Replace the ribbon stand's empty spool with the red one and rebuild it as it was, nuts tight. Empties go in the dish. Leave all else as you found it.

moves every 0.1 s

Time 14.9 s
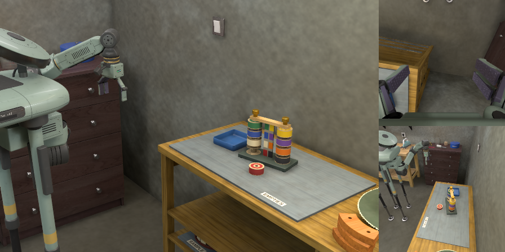C522 R422664737500600500427500568120e343646736

hold
R500498500
R500492500e500492500
R500485500e500484500
R500478500e500479500
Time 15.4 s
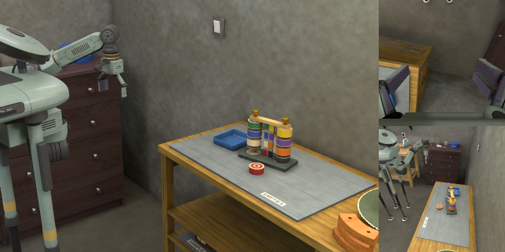C522 R422659737500600500427500568120e343642736

R500474500e502477499
R500476500e501478499
R500480500e500480500
R500482500e500481501
R500481500e500480500
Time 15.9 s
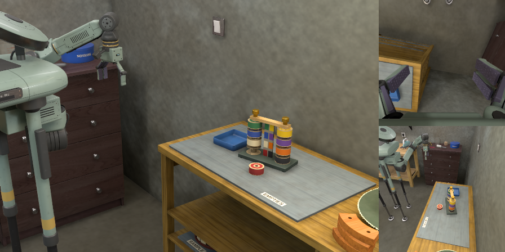C522 R422646737500600500427500568120e343630736

R500480500e500480500
R500479500e500479500
R500479500e500479500
R500483500e499481500
R500489500e498485501
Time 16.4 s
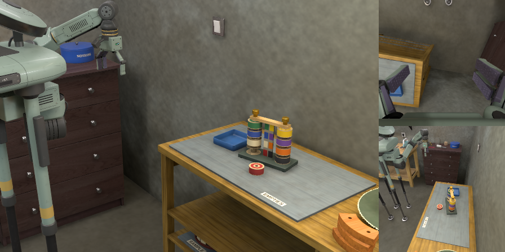C522 R422636737500600500427500568120e343619736

hold
hold
hold
hold
hold
hold
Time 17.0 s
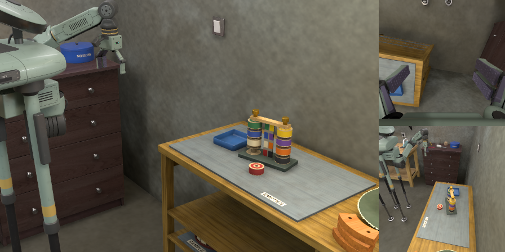C522 R422635737500600500427500568120e343617736

B500498500
B501495500
B502491501
B502488501
B502485502
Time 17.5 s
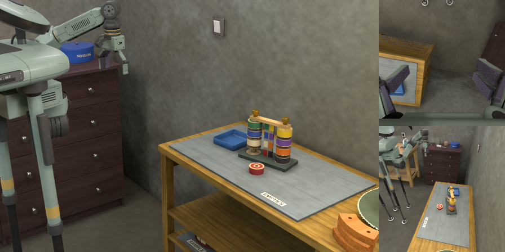C522 R425635735500600500427500568120e345617734

B503482502
B504479502
B504476502
B504474502
B505471502
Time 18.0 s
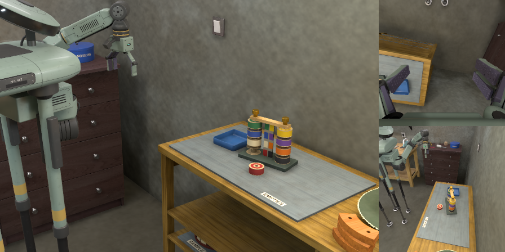C522 R435635728500600500426500567120e355617728

B505468503
B505466503
B506464503
B507462503
B507461504
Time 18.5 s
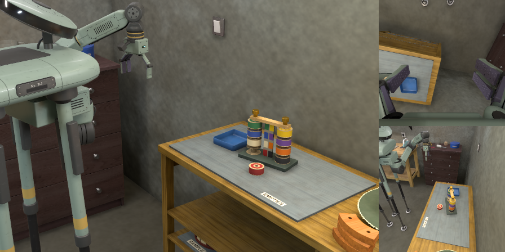C522 R451635719500600500425500566120e370617717

B506460504
B506459504
B507457504
B508456504
B508456504
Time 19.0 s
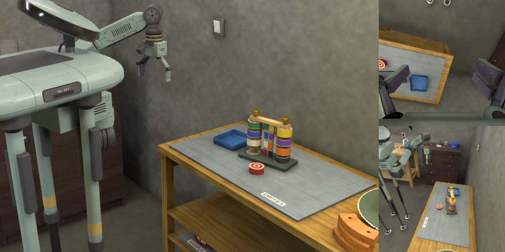C522 R469635707500600500424500565120e388617705

B507456504
B507456504
B507456504
B507457504
B507457503
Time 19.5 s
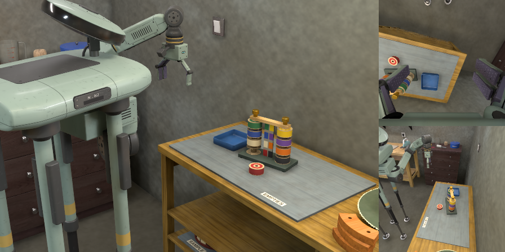C522 R488635696500600500423500564120e407617692

B507458503
B507459504
B507461504
B506463503
B506464503
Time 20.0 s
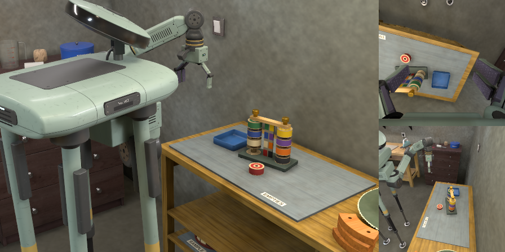C522 R506635686500600500422500563120e426617681

B506466503
B505468503
B505471503
B504474503
B504477502
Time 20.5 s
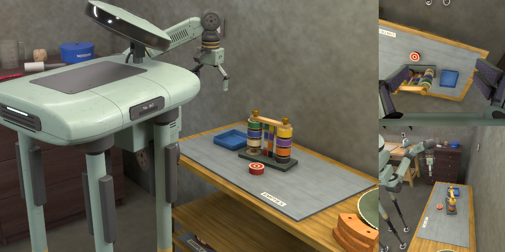C522 R519635678500600500422500562120e439617672

B504479501
B503482501
B502485502
B502488502
B502491501
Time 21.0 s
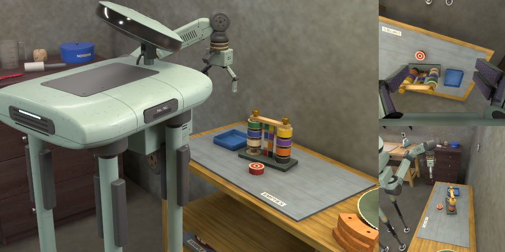C522 R526635675500600500421500562120e447617667

B501495500
hold
hold
R500500500
hold
hold
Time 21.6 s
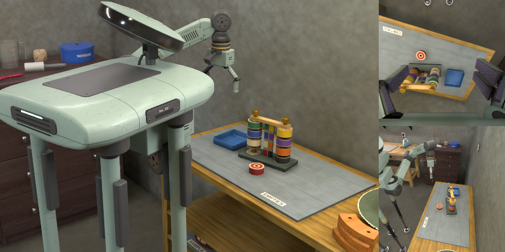C522 R527635674500600500421500562120e448617667

hold
R504502503500501500500
R510505508500503500460
R519510514500505500460
R526514520500506500460
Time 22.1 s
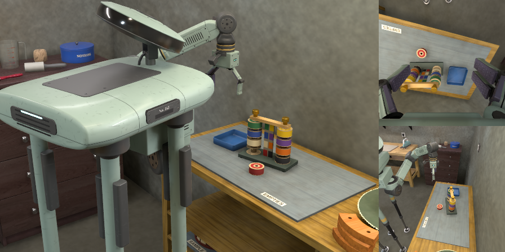C522 R533638679500600500425500566114e452619670

R533517525500508500460
R536519528500509500460e531508515
R538520529501509499460e533508513
R537519528501509499460e533510512
R536519528501509499460e534510511
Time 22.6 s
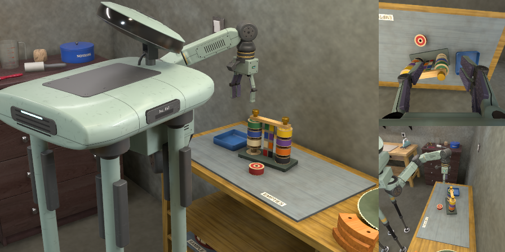C522 R553649694500600499437500578070e470624678

R533517525501509499464
R525513519501508500500
R517509514501507500500
R510505508501505499500
R505502504501504499500
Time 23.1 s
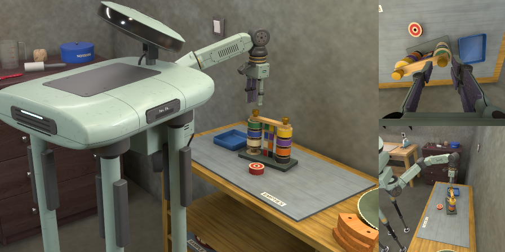C522 R563654702500600500448500585038e483628681

R502500502
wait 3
R500500500
hold
hold
R501505501
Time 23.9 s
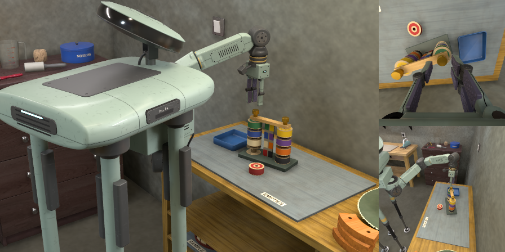C522 R564655703500600500449500586038e483628681

R501510502500501500500
R501517501500503500500
R501522500500505500500
R500520500500506500500
R500514500500505500500
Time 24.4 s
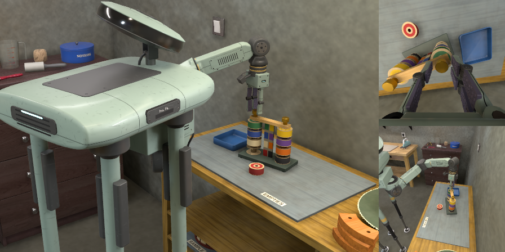C522 R564664703500600500455500589038e481633683

R500507500500503500500
R500504500500502500500
hold
hold
R500499500500500500477
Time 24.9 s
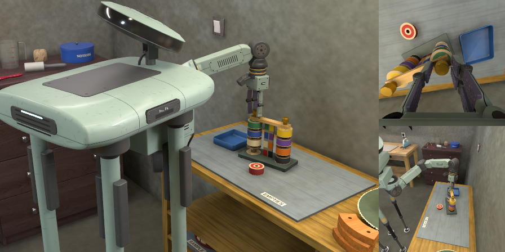C522 R564666703500600500457500590038e481634683

hold
R500500500
hold
hold
hold
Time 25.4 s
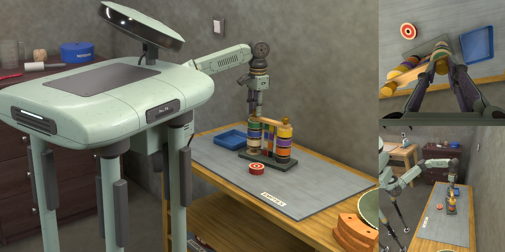C522 R564666703500600500457500590025e481634683

hold
hold
R500500500500496500500
R500500500500477500500
R500500500500457500500
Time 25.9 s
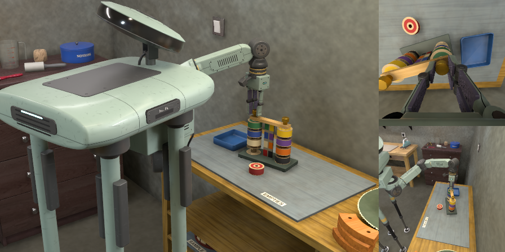C522 R564666703500600500438500578024e481633683

R500500500500447500500
R500500501500445500500
R500500501500446500500
R500500500500446500500e497485493
R500500500500446500500
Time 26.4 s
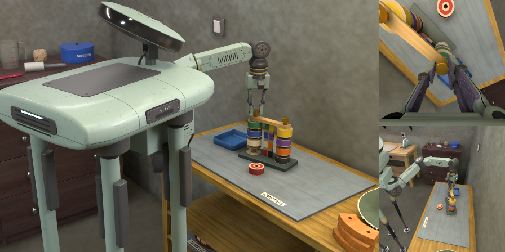C522 R564666703500600500401500485024e480626680

R499500500500446500500
R499500500500446499500e498497499
R499500500500446500500
R500500500500446500500e499501500
R500500500500445500500e499503501
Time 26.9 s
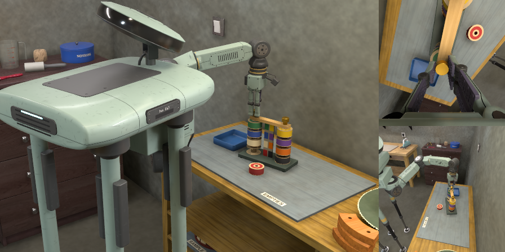C522 R564666703500600500462500408024e480623679

R500500500500446500500e498499499
R499500500500445500500e499502501
R499500500500445500500
R500500500500445500500e499501500
R500500500500445500500
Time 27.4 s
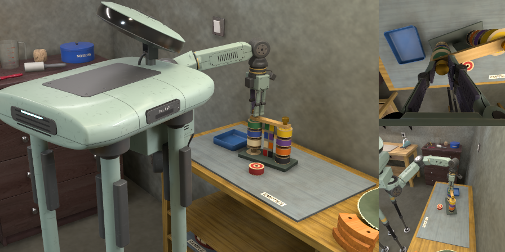C522 R564666703500600500561500421024e480623679

R500500500500445500500e499502501
R500500500500446500500e499503502
R500500500500446500500e499498499
R500500500500445500500e500501500
R500500500500446500500e501502501
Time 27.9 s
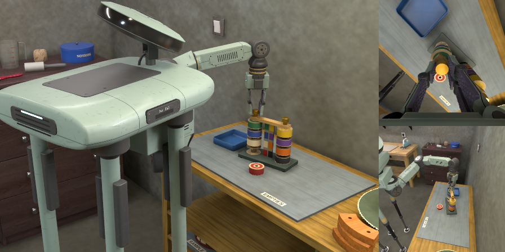C522 R564665703500600500599500513024e479623679

R500500500500446500500e500502501
R500500500500446500500e500498499
R500500500500445500500e501502501
R500500500500445500500
R500500500500446500500e500492496
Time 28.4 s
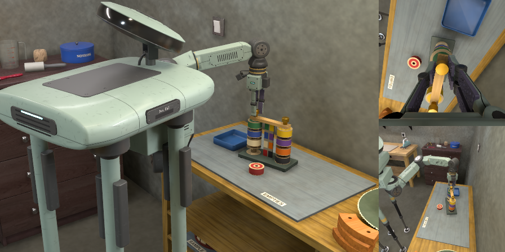C522 R564665703500600500550500587024e479623679

R500500500500449500510
R500500500500469500500
R500500500500489500500
R500500500
R500500500500504500500
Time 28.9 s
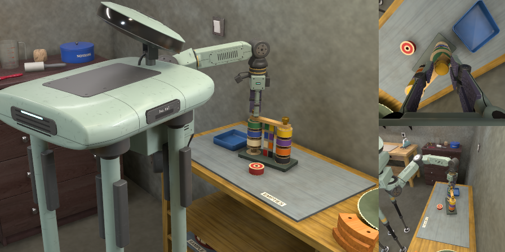C522 R564665703500600500503500600035e479620677

R500500500500523500500
R500500500500544500500
R500500500500552500500
R500500500500554500500
R500500500500554500500
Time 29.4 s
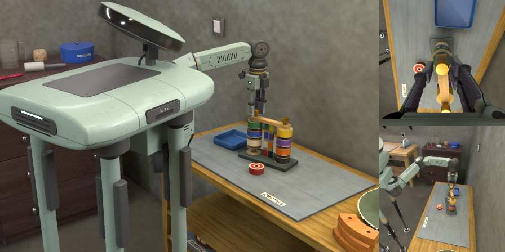C522 R564665703501600500570500571035e479626680

R500501500500555500500
R500501500500555500500
R501500500501555500500
R500500500501555500500e504514506
R500500500500555500500e502506503
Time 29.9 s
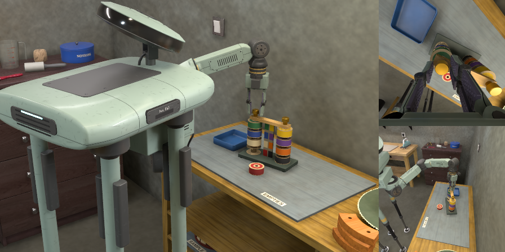C522 R564666703500600500594500465035e481633683

R500500500500554501500e500498499
R500499500501554500500
R500500500500555500500e500500500
R500501500500555500500e499497499
R500500500500554500500
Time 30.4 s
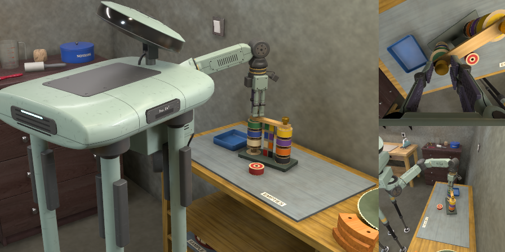C522 R564666703500600500517500402035e481632683

R500500500500555500500e500501500
R500500501500554500500e499497499
R500500500500554500500
R500500500500555500500e500500500
R500500500500555500500e499497499
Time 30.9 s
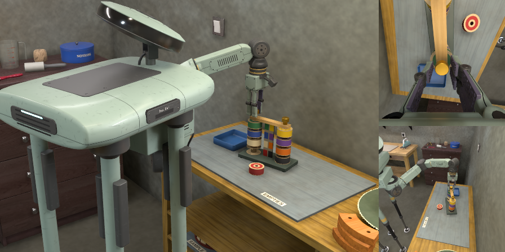C522 R564666703500600500424500435035e481633683

R500499500500555500500
R500500500500555500500e500500500
R500501500500554500500e498496498
R500500500500555500500
R500500500500555500500e501500500
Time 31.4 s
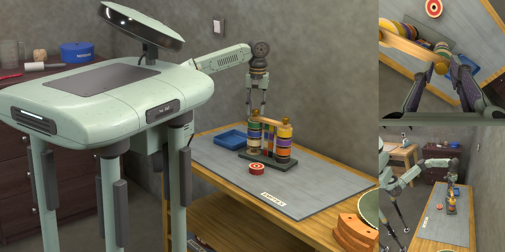C522 R564666703500600500405500533035e481633683

R500500500500555500500e499497499
R500500500500555500500
R500500500500550500500
R500500500500530500500
R500500500500511500500
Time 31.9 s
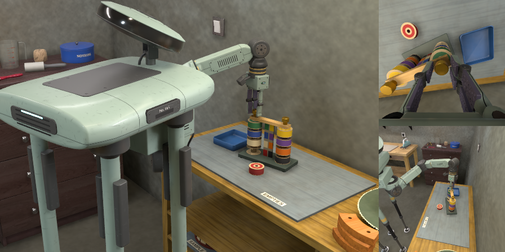C522 R564665703500600500457500590035e481635684

hold
hold
R500500500500500500485
hold
hold
hold
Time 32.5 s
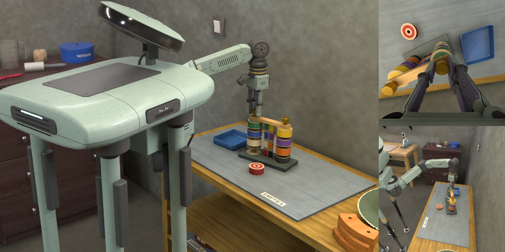C522 R564665703500600499458501591025e481635684

hold
hold
R500500500501496500494
R500500500500477500500
R500500500500456500500
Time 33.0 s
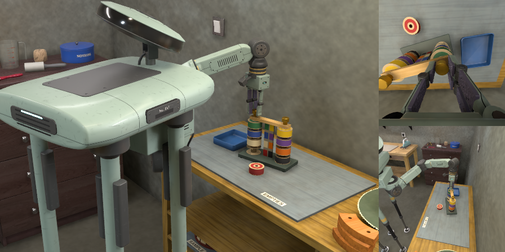C522 R564665703500600500437500577025e481634683

R500500500500448500500
R500500500500447500500
R500500500500446500500
R500500500500445500500e499485494
R500500500500446500500
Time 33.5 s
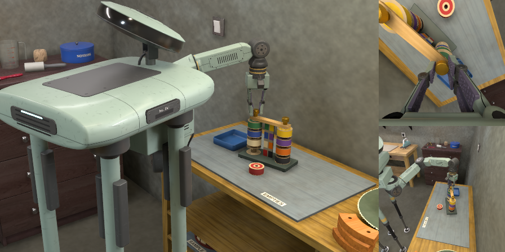C522 R564665703500600500401500485025e480628681

R500500500500446500500
R500500500500446500500
R499500500500446500500e500497499
R499500500500445500500
R499500500500446500500e500502501
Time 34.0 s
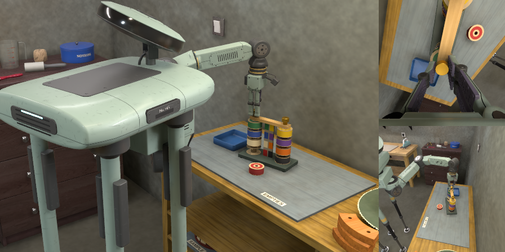C522 R564665703500600500462500407025e479623679

R500500500500446500500
R500500500500445500500e500501500
R500500500500445500500e500502501
R500500500500446500500e500500500
R500500500500446500500e499501500
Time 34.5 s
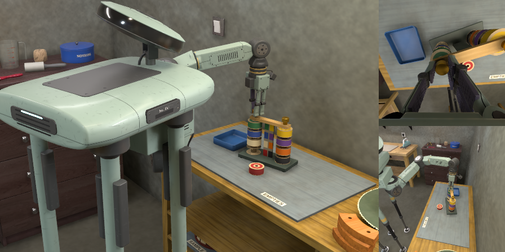C522 R564665703500600500560500420025e480623679

R500500500500445500500
R500500500500444499500e499502501
R500500500500445499500
R500500500500445500500e500504502
R500500500500446500500
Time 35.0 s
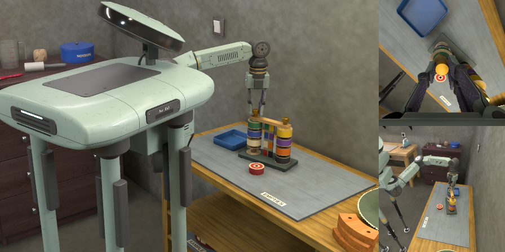C522 R564665703500600500599500512025e480623679

R500500500500445500500e499502501
R500500500500445500500e499503501
R500500500500446500500
R500500500500446500500e500500500
R500500500500445500500
